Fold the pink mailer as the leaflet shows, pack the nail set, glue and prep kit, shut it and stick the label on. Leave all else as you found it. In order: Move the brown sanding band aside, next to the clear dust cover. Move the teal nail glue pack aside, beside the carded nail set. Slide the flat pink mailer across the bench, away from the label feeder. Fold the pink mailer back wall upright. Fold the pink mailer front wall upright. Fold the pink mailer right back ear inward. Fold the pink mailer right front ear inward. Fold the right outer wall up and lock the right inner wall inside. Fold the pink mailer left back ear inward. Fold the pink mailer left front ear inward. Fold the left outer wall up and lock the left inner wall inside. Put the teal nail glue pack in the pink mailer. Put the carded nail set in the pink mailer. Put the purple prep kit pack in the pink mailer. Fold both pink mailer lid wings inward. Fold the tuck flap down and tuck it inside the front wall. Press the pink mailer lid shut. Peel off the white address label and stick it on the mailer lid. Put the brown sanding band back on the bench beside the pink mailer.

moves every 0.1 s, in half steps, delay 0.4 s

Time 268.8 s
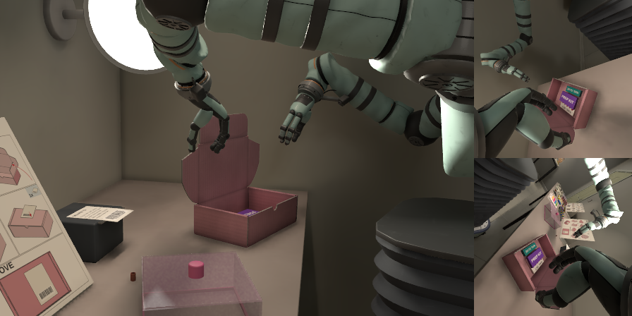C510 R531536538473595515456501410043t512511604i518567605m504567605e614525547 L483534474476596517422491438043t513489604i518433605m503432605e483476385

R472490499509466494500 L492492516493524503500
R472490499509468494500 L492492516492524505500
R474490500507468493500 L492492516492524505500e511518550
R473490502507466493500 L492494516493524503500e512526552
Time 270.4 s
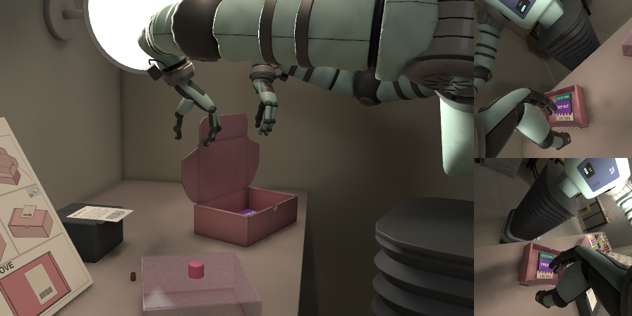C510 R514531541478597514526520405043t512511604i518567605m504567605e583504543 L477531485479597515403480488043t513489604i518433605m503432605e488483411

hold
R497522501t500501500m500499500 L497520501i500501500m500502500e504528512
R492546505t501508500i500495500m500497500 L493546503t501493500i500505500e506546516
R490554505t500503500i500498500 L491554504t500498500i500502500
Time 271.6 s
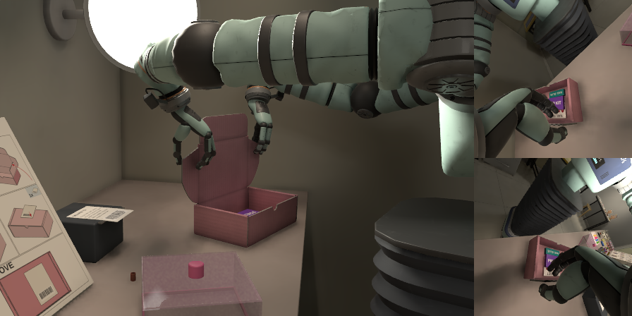C510 R513544542479597514525519405026t513521604i518559605m504560605e582512540 L476543486479597514403481486027t513480604i518441605m503439605e488492411

R508498491t500505500i500496500m500495500 L510498495t500501500i500506500m500504500
R506496490500502500500t500505500i500496500m500495500 L509496496500498500500i500505500m500504500
R504496490499504502500t500505500i500496500m500495500 L511496498i500505500m500504500
R505496492t500499500i500496501m499500500 L511496498502498501500i500506500m500504500
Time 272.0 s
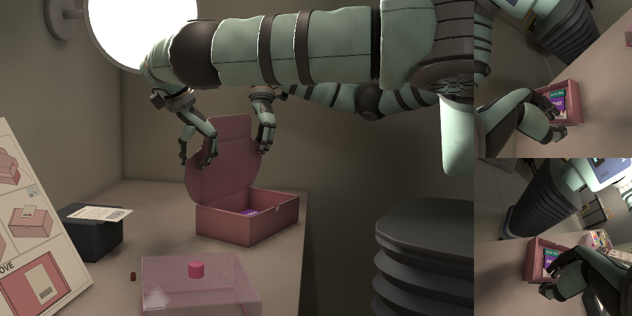C510 R515544540478597514523519405019t513523605i518555605m504554605e584514541 L478544485478596515403481484018t513478604i518448605m503446605e487493409

R506498490500502500500i500496500 L509498496i500506500m500505500
R505498489500502500500t500499499i500495500m500501499 L509498496501498498500m500505500
R505496492i500494500 L509496496m500503500
Ri500495500 Lt501487497i499507497m500502499
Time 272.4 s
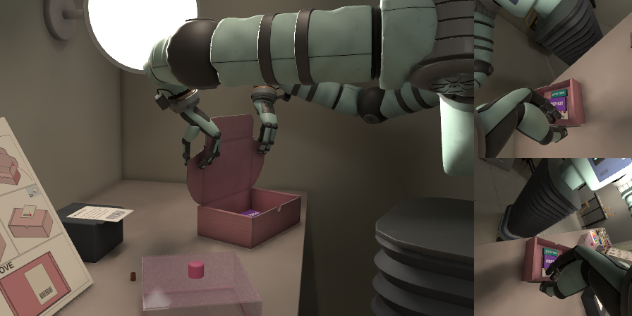C510 R515544539478596514521519404013t513525605i518551605m504551606e585515541 L480544485478596514404480482015t513480604i518453606m503450605e487493408

R502496497500504500500t501508498i500496498m500498499 L504498498500496500500t502476493i499513494m500504497
R503498492496516502500t502517495i499492495m500495498 L507498500504484498500t503471489i498515491m500507495
R503498488494528506500t502517495i499493496m500495498 L511496502507472497500t503477491i500511493m501510494
R502496485492532505500t501512497i500497499 L513496501508468495500t504477491i500512494m501511495
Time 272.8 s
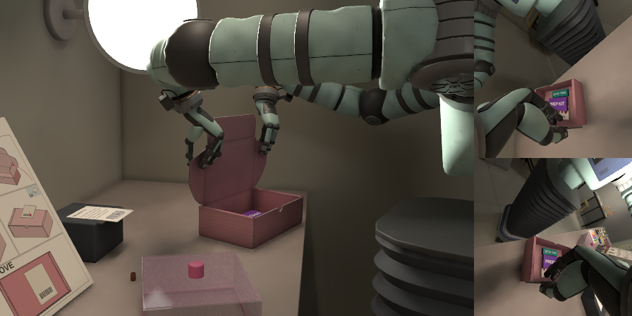C510 R516544537478596514520519404012t513524604i518545606m504552605e587516542 L481544485478596515404481481010t512479604i517460605m503453606e486493407

R501496484491534506500t501513496i500497499m500495499 L515496502509466494500
R499496483491534506500t502516494i500495497m500495498 L516496505509466494500t504476491
R499496483491534506500t502518493i499494497m500494498 L515498507510466495500t504474490i498513492m500507497
R498496485491534506500t503520491i499493496m500494497 L513498506510466495500e495496482
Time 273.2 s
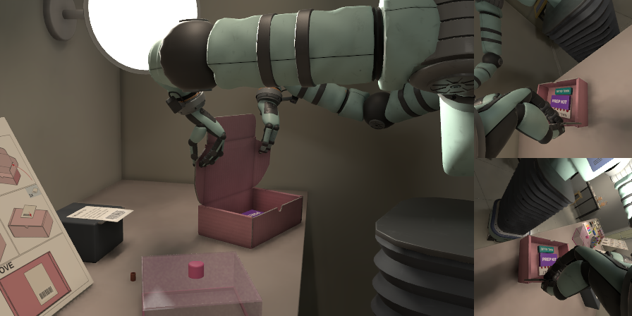C510 R517544536478597515502515401004t513528604i517539603m504550604e591519542 L483544485478596514408484464001t512474603i517465603m504455604e485493402

R497498486492534505500t503522490i499491495m500493497e511530490 L512498508508466495500i498514492m500503499e495494485
R495498485492534505500m500495497e512530489 L510498506508466495500e497498486
R495496485491534506500t503522491i499488494m501494498 L510498506509466494500
R496496483493534507500i501487493 L512500508509466494500
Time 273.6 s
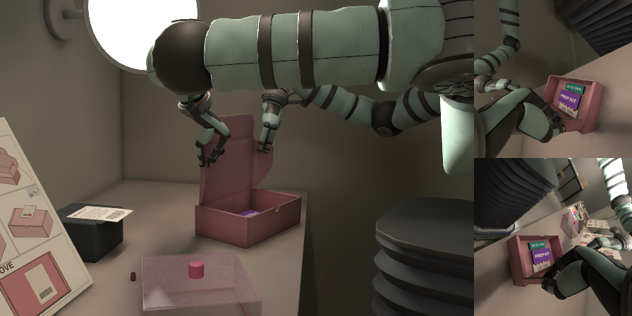C510 R516544533478596515475509404001t513530603i518539603m503548604e596525542 L485544486478596515421491440000t513473604i517464603m504460603e484493396

R499498483493532507500t504522490i501486493m500497499 L513502509509468496500
R498500485493532507500 L512502508509468496500i497516490
R496500483492534509500 L515504507509466496500
R497500482492534509500 L515504507509466496500
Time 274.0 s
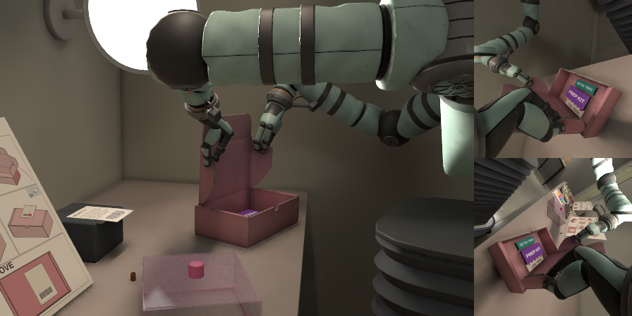C510 R515544530478596515451502413000t512531603i517540603m504545603e600530540 L487544488478596514439498421000t513472604i517463603m504459603e483492392

R499500483493532507500 L513504506509470496500
R498500489495518504500 L510502504507482497500
R499498494499506502500 L504500500503494499500
hold
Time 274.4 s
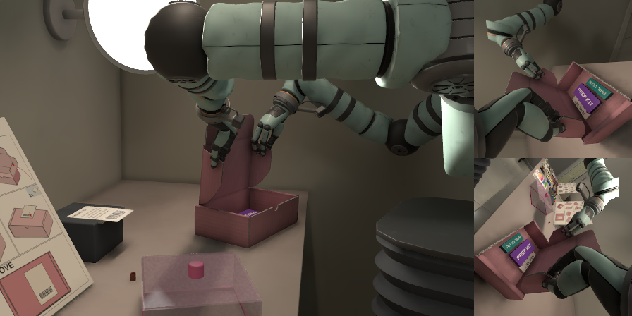C510 R515544528476596515433495426000t513531603i517540604m503544603e603534539 L490544489476596515458504409000t514472604i518463603m504460603e483490391

Rt502521490i499484491
R502498497 L503502499501500503500t501476489i497517490m500501499
R508504491506500506500e508520484 L509508494506502509500
R515512484512500515500 L515516488511504516500
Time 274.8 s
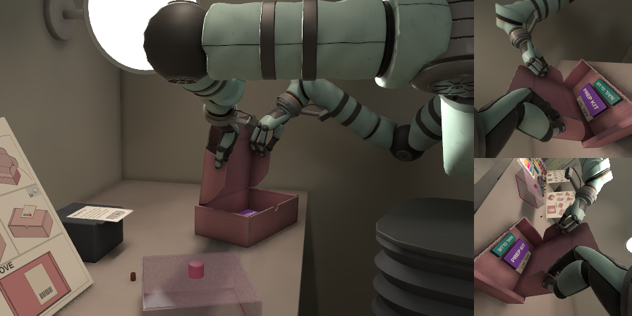C510 R515545526476596516424492435000t513531603i517541604m503544603e605538537 L491544490476596516469508405000t514472604i518463604m504460603e483490390

R518516483513498518500 L516520486511504519500
R516520486513498518500 L513524487511502519500
R512522489514498519500m500499500 L511526490511502519500
R512524489514498519500 L511526490511502519500
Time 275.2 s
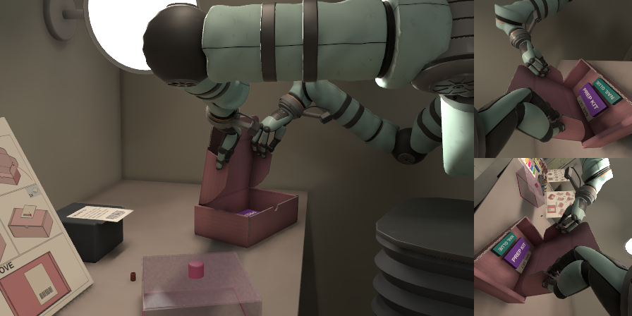C510 R516546525471593520425490435000t513531603i518540604m503544603e608542534 L492546489470593520467510406000t514472603i518462604m504460603e483493388

R514522490514498519500 L513526491511502519500t501477490i497519488m500501500
R514522490515496517500 L514524490512504522500
R514522490515496517500 L514522490510504521500
R514524490514496516500 L514524490509504520500
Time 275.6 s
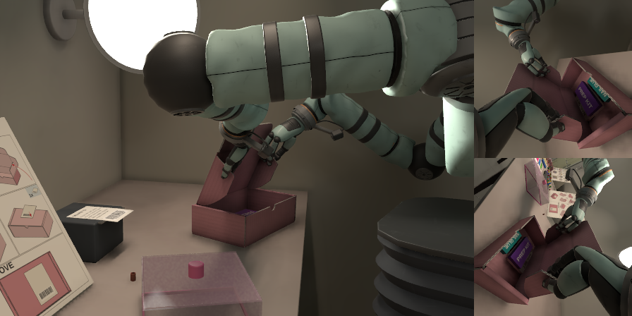C510 R519550523458586529427486433000t513531603i518541604m503544603e617550527 L495550487457586529464513408000t513471603i518462604m504460603e483502384

R514524493515496514500 L511524490507504519500e510536488
R513524494516494512500 L508524491507504519500
R512524493514494511500e529516469 L508524491505506518500
R510524495512494510500e526514471 L508522491504506517500
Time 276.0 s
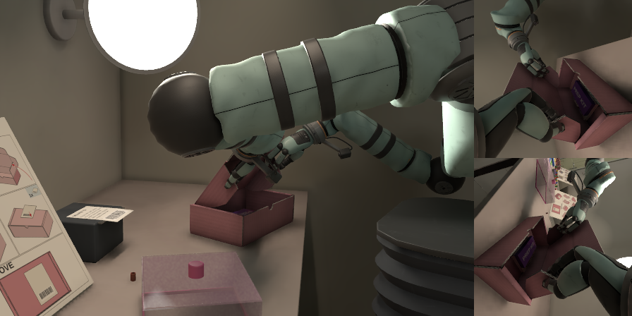C510 R522555521446576536431484430000t513531603i518541604m503544603e625556520 L497555485446576537459515410000t513472603i517463604m504459603e486513380

R508514495508496505500e515506484 L506512494502504511500
R502506497e503502495
hold
L502500501
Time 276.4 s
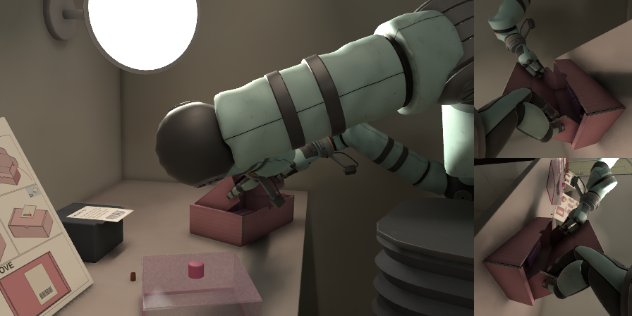C510 R524559521439567542434486426000t512532603i518541604m503544603e631559515 L499559483439567542455514412000t513472603i517463604m504459603e488518378

Lt502482494i498515492m500501500
L498498499497502501500t500494498i499505497m500501500
L497496498496504502500t500501500i500499500m500499500
Rt503520491i498483490m500499500 L497496498496506502500m500498500
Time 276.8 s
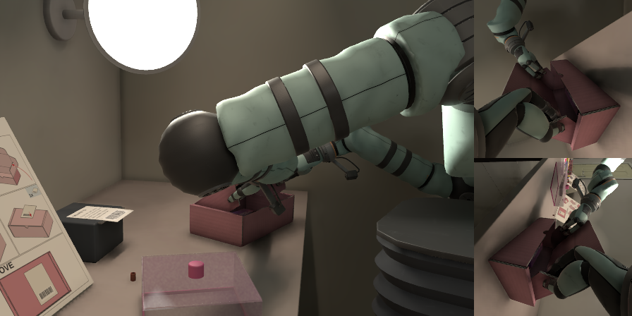C510 R525560521437565543435487425000t512532603i518541604m503545603e633559513 L499560483437565543453513413000t513472603i517463604m504459603e489520377

L500492493495506504500t500501500i501498500m500497500
L519472474491508506500t500501499i500498500m500497500
L535452456487512506500t500502499i500497500m500497500
L524458444482512495500t500508500i501485500m500489501
